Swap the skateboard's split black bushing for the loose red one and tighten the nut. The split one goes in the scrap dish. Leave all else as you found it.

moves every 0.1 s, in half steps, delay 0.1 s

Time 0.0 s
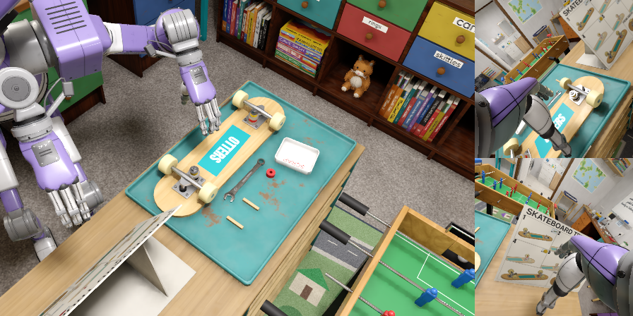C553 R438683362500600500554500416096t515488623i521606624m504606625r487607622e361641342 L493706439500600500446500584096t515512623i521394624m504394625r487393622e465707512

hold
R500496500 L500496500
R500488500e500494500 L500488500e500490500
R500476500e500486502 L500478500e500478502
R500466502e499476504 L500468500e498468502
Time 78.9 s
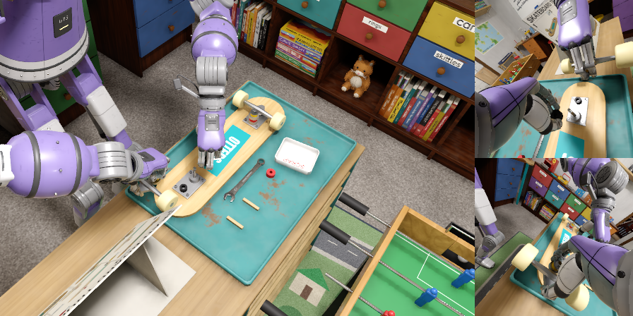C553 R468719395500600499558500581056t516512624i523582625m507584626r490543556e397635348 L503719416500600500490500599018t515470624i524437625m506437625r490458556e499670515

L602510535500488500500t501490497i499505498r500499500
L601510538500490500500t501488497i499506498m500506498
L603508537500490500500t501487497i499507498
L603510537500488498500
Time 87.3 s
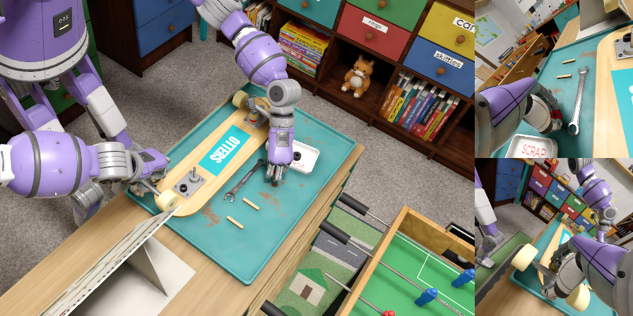C553 R468719395500600499558501581056t516512625i523582625m506584625r490543556e397635348 L546739422500600500493500600017t515470624i524439625m506437625r490460562e504666501

L502488500
L502474500r500499497
L500456500
L496442501
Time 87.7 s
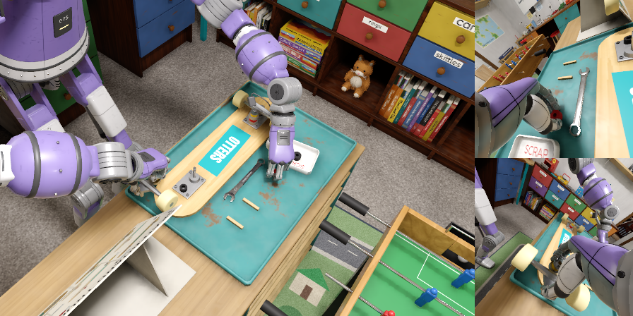C553 R468719395500600499558501581056t516512625i523582625m506584625r490543556e397635348 L546736422500600500493500600017t515470624i524439625m506437625r490459559e505666502

L483428496r500499498
L463424493
Rt500519497 L431446488
L407478484
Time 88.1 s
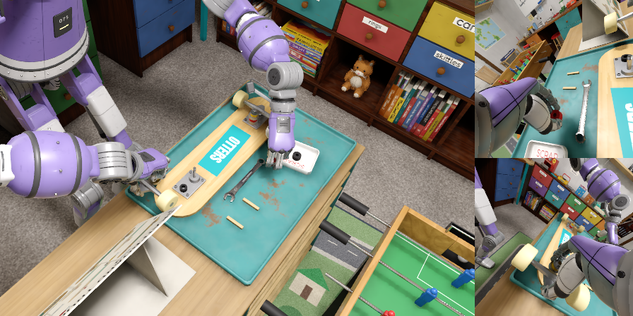C553 R468719395500600500558500581056t516512625i523582625m506584625r490543556e397635348 L543723422500600500493500600017t515470624i524439625m506437625r490458556e507662509

L392496480
L392498480
L392498480
L392498480
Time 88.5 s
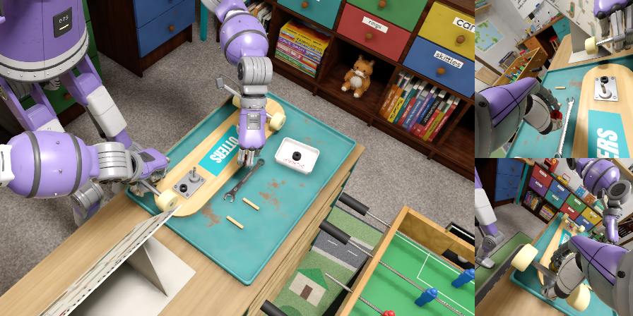C553 R468719395500600500558500581056t515512624i523582625m506584625r490543556e397635348 L522720418500600500493500600017t515470624i524439625m506437625r490458556e504665514

L392498480
L400498480e478526489
L423504483e482522488
L450508489
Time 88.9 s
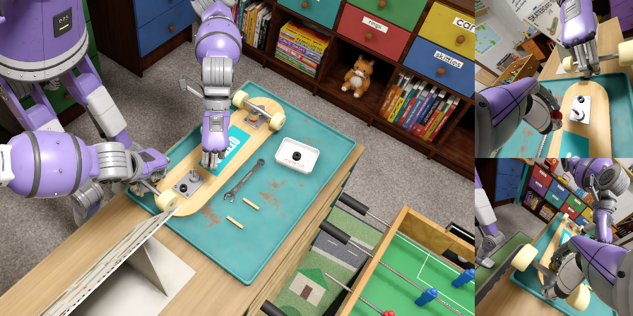C553 R468719395500600499558501581056t515512624i523582625m506584625r490543556e397635348 L501719414500600500493500600017t515470624i524439625m506437625r490458556e499671513

L477506495
hold
hold
hold
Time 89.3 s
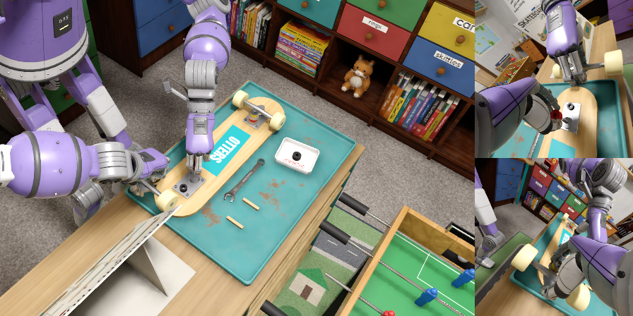C553 R468719395500600499558501581056t515512624i523582625m506584625r490543556e397635348 L494720413500600500493500600017t515470624i524439625m506437625r490458556e497673512

L498506500
L498510498
L496512499
L500510498
L500506500
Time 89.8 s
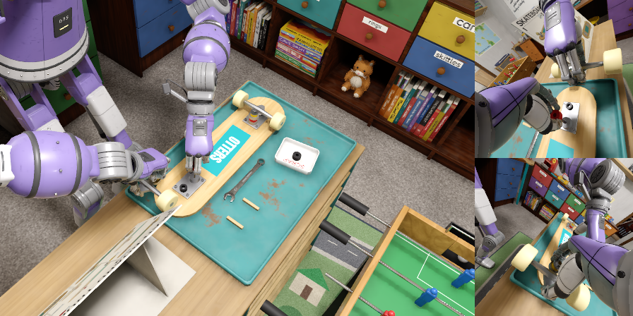C553 R468719395500600499558501581056t515512624i523582625m506584625r490543556e397635348 L494722413500600500493500600017t515470624i524439625m506437625r490458556e496674511

hold
hold
L500514500
L500528500
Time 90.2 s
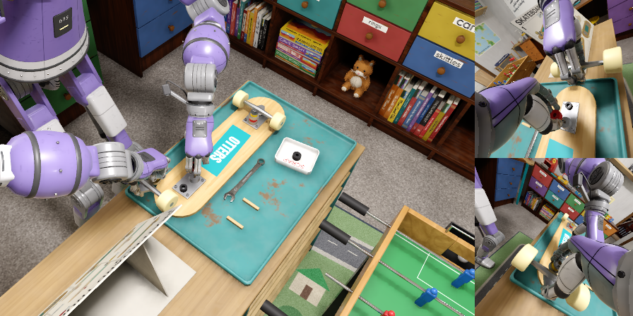C553 R468719395500600499558501581056t515512624i523582625m506584625r490543556e397635348 L494722413500600500493500600017t515470624i524439625m506437625r490458556e496674511

L498536500
L498536500
L498532502
L498526500
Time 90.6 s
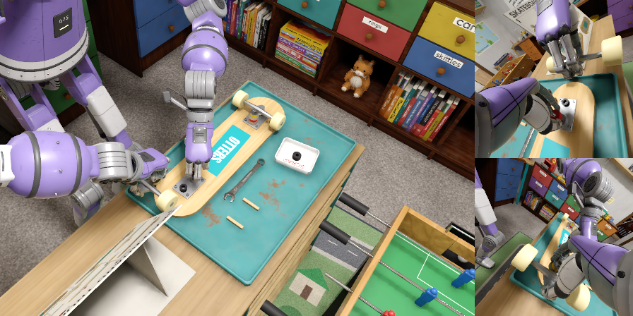C553 R468719395500600499558501581056t515512624i523582625m506584625r490543556e397635348 L494729413500600500493500600017t514470624i524439625m506437625r490458556e494675511

hold
Rt499519498i499493500m501490498 L498504500
Lt503487496i498507498m500507497r500499500
hold
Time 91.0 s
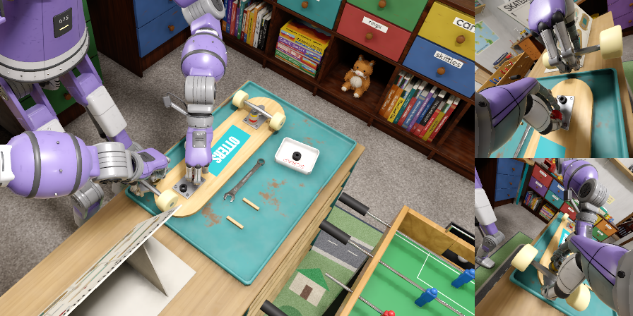C553 R468719395500600499558501581056t515512624i523582625m506584625r490543556e397635348 L494732413500600500493500600017t514470624i524439625m506437625r490458556e493676511

Rt501520497i499492499m500489498 Lt503490498i499506499m500505498
Lt500497499i500502499m500502499
Lt499501500i501500500m500499500r500501500
Lt500501500i500499500m500499500
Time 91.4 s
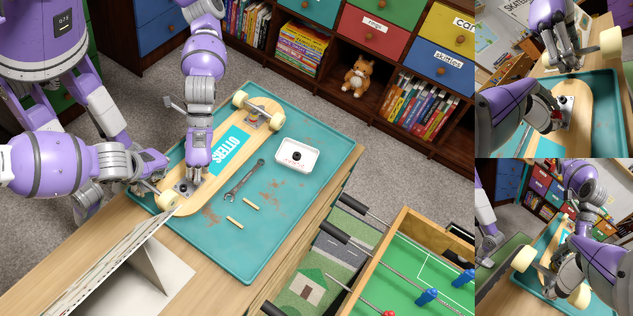C553 R468719395500600499558501581056t514512624i524581625m507584625r490543556e397635348 L494732413500600500493500600018t515470624i524438625m506436625r490457556e493676511

Lt500502500i500498500m500498500
Lt500502500i500497500m500498500
Lt500506500i500493500m500495500r500501502
Rt502519498 L502500500t501510500i500488500m500490500r500501505
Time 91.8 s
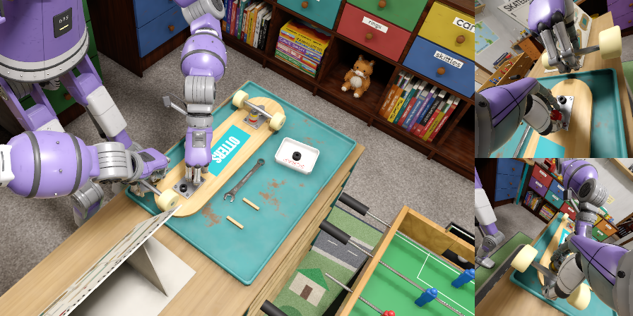C553 R468719395500600499558501581056t514512624i524581625m506584625r490543556e397635348 L493732413500600500493500600022t514472624i524436625m506434625r490458556e493676511

Lr500502506
Lr500501506
L500500500r500500505
hold
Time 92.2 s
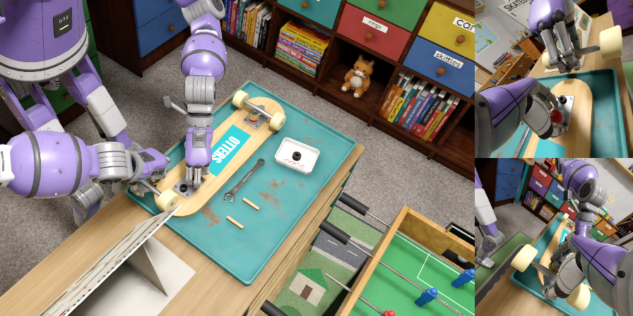C553 R468719395500600499558501581056t515512625i524581625m506584625r490543556e397635348 L494732413500600500493500600042t515482624i524425625m506424625r490460562e493676511

L500496500r500500502
L500480500
L500460500
Rt501520497 L500442502
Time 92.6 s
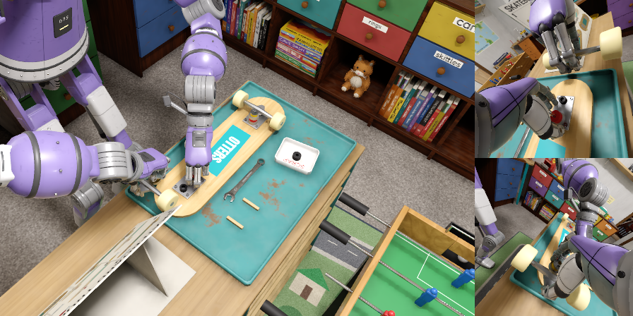C553 R468719395500600499558501581056t515512625i524581625m506584625r490543556e397635348 L494731413500600500493500600043t515482624i524424625m506424625r490460566e494676511

L507438509
L527450532
R502498502 L545470560500500500500
R516500510 L561484582
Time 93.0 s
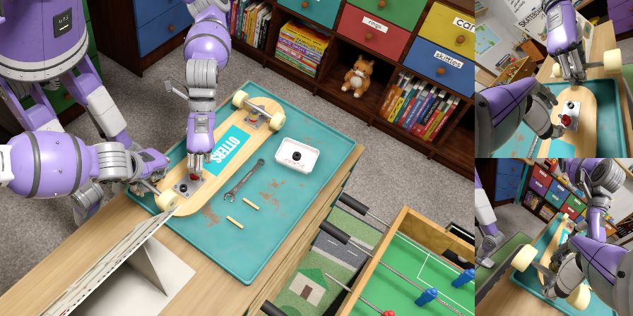C553 R468719395500600500558500581056t515512625i524582625m506584625r490543556e397635348 L495720415500600500493500600043t515483624i524424625m506424625r490460566e497672514

R535500521 L561492586
R562500535 L555496573
R582500547 L540498553
R585502552e588512532 L520498527
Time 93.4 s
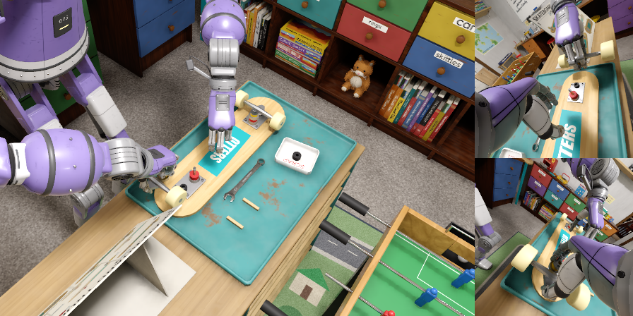C553 R474719399500600500558501581056t515512625i524582625m506584625r490543556e404636350 L508717431500600500493500600043t515483624i524424625m506424625r490460566e500663529

R578504549e582510534 L508500511
R553508533t502519497
R527516516
hold
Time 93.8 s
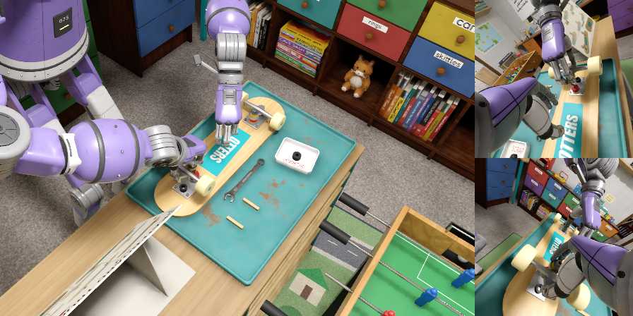C553 R490720408499600500558501581056t515512625i524582625m506584625r490543556e420639356 L510717435500600500493500600043t515483624i524424625m506424625r490460566e501661532

R502504500
hold
hold
Li499499500
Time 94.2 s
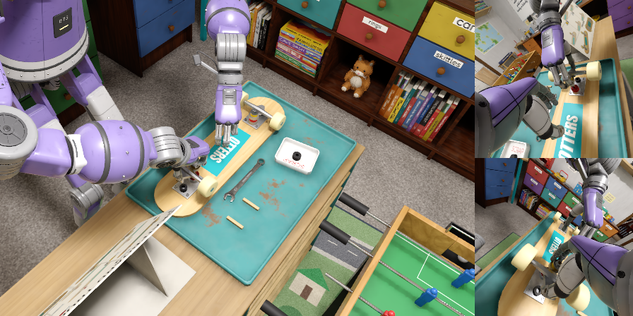C553 R491722409500600499558501581056t516512624i524582625m506584625r490543556e421640357 L510717435500600500493500600043t515483624i524424625m506424625r490460566e501661532

Lt500503501i499495501m500504498
Rt500518497i498492499m501490498 Lt500512502i497485502m499520487
Lt500522500i495478500m499528471
Lt500524498i493480498m500526458
Lt500518497i494485496m501513465
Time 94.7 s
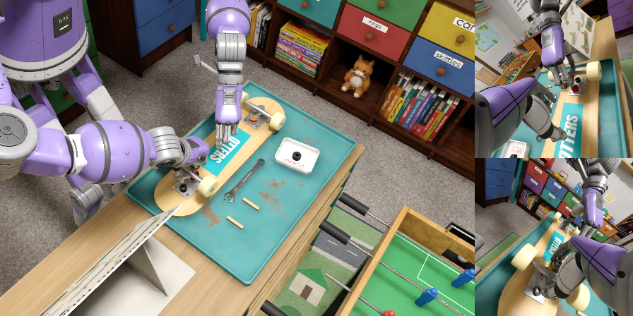C553 R491722409500600499558501581056t516512624i524582625m507584625r490543556e421640357 L510717435500600500493500600053t515494626i521409627m505444611r490460566e501661532

Lm501504483
Li499496499m501501494
Lm500500496
Lt500494502i499506502
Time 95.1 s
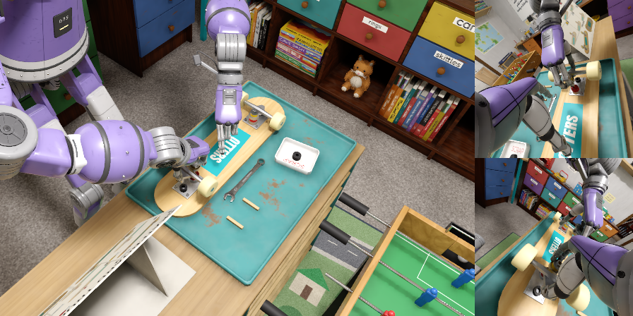C553 R491722409500600499558501581056t516512624i524582625m507584625r490543556e421640357 L510717435500600500493500600071t515512623i515394623m506457578r490460566e501661532

R500502500 Lt500487502i499512502
R500508502500502500500 Lt501485500i500511501
R500510502 Lt500489498i500511497
R500510500 Lt500492493i500511490
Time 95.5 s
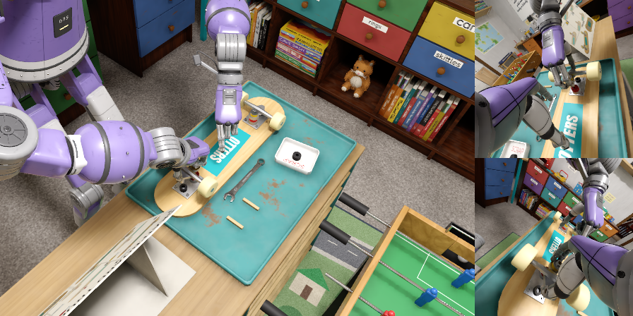C553 R491723409500600499559500581056t516512624i524582625m507584625r490543556e421641357 L510717435500600500493500600054t515500625i515405626m506456574r490460566e501661532

R500506500 Lt500490487i501513484
Lt501490485i501511486
Lt501490489i501510492
Lt501488494i501510497
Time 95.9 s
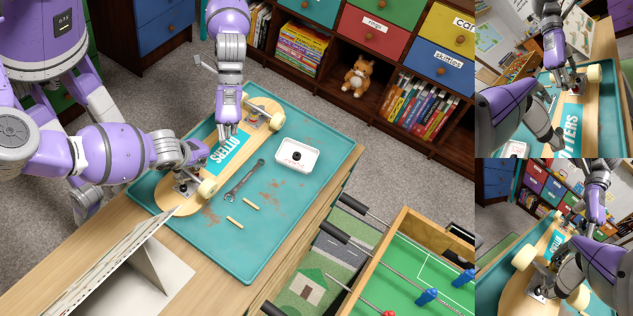C553 R491724409500600500559500581056t516512624i524582625m507584625r490543556e421642358 L510717435500600500493500600033t516487612i516422610m506456574r490460566e501661532

Li501510500
R500504500 Lt501490499i501505500
R500512500 Lt501497500i500501500
R500518500 Lt500503499i501502498m500500499
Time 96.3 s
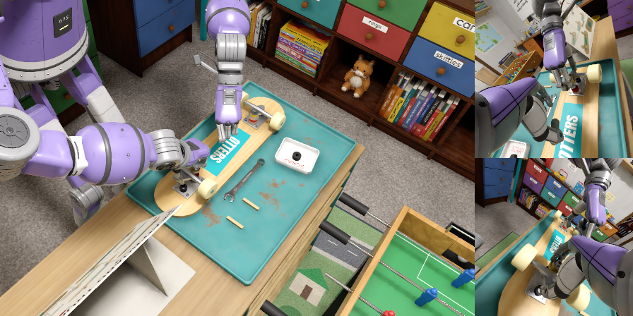C553 R491725409500600499559501581056t516512624i524582625m507584625r490543556e421642358 L510717435500600500493500600015t517475607i517433608m506457574r490460566e501661532

R500518500t499518498i499493500 Lt499505500i500503500m500500501
R500516500 Lt500499500m500500501
R500516500 Lm500500501
R500510500t501519498i498492499 Lt501496500
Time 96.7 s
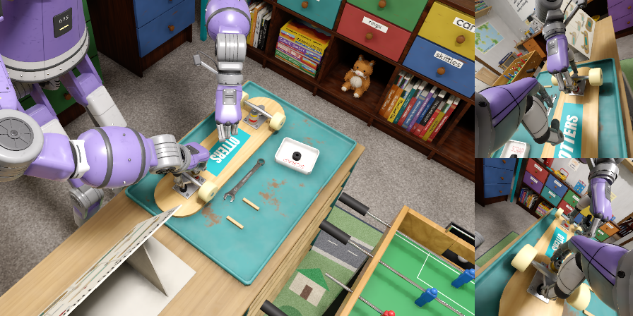C553 R491729409500600500559501581056t515512624i524582626m507584625r490543556e421645359 L510717435500600500493500600016t517476606i517435608m506457574r490460566e501661532

R500504500 Lt500499499i500502499m500500499
Lt500501500i500500499m500499500
Lt500500499i500501499
R500500500t502518498i499493500 Lt500496499i500504499m500500499r500500499
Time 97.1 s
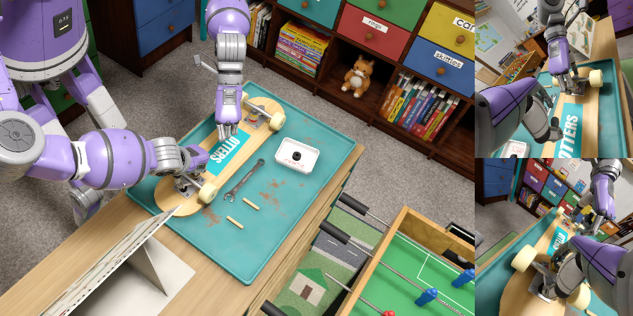C553 R491730409500600500559500581056t514512624i523582625m507584625r490543556e421646360 L510717435500600500493500600012t517473606i518436607m506457574r490460566e501661532

R500502500t501508500i499497500m500496500 Lt501493498i501507498m500500497r500500497
R500504500t500499500i500501500m500501500 Lt500500501i500499501m500501500r500500499
Lt500501501m500500502r500500502
Rt500499500i500502500m500502500 Lm500500502
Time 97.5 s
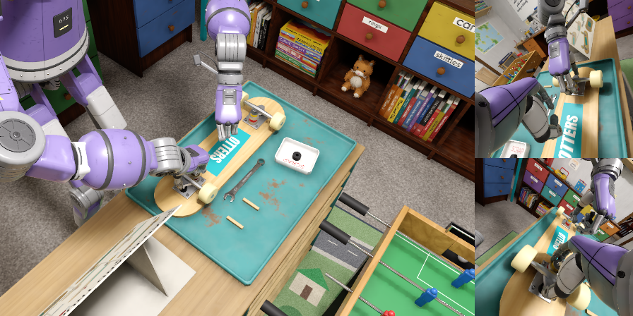C553 R491730409500600500559500581058t515511625i524582626m507585625r490543556e422646360 L510717435500600500493500600006t518469605i518439606m506457572r490460564e501661532

Rt500498500i500502500m500502500
Rt500496500i500504500m500504500
R500488500t500492500i500507500m500507500r500498504
R500470500t500494500m500504500r500497506
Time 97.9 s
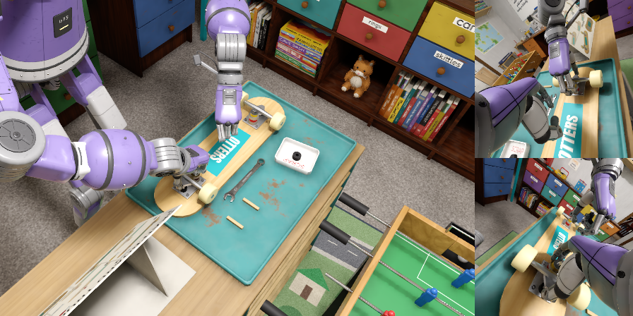C553 R491731409500600500559501581065t515507624i524586626m507589625r490543556e422646360 L510717435500600500493500600010t517471606i518435608m506457574r490460566e501661532

R498450498r500497507e497464482
R495438497500502500500r500499506e493456479
R476440487500508500500e474454472 L495500491500494500500
R452446477500518500500e446452464 L484500476500484500500
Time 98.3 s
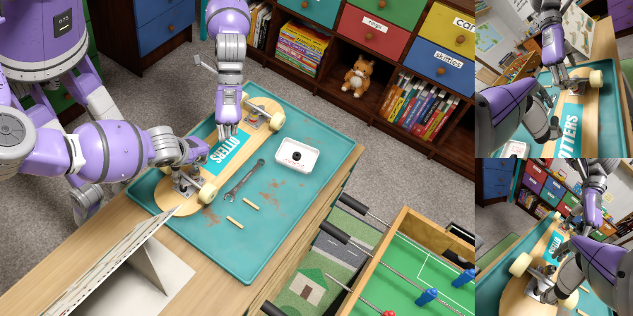C553 R490720409500600499560500580074t514502624i524591626m507592625r490540564e421640357 L510717435500600500493500600010t517471606i518435608m506457574r490460566e501661532

R426456466502528502500r500500501e419456457 L467504456500472500500
R414458462502532500500 L456504438500458500500
R407462461500534500500 L451506428500450500500e461572425
R407460461500534500500 L450502424500448498500
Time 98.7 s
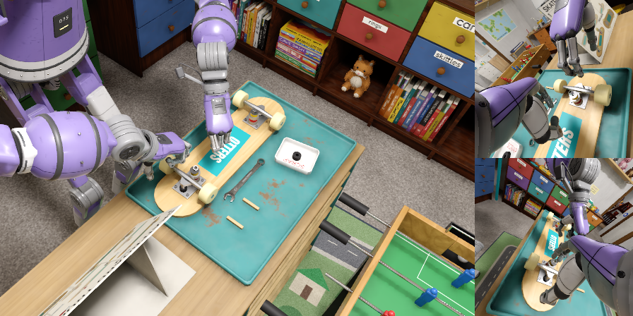C553 R475711402501600500574500567074t514502624i524591626m507592625r490540566e405631349 L503718425499600500470500595010t517471606i518435608m506457574r490460566e497669525

R409462459500534502500 L456502438500456498500
R413464460500532502500 L469500456500470498500
R427470468500528502500 L482502476500484498500
R446476478500522502500 L492500489502492498500
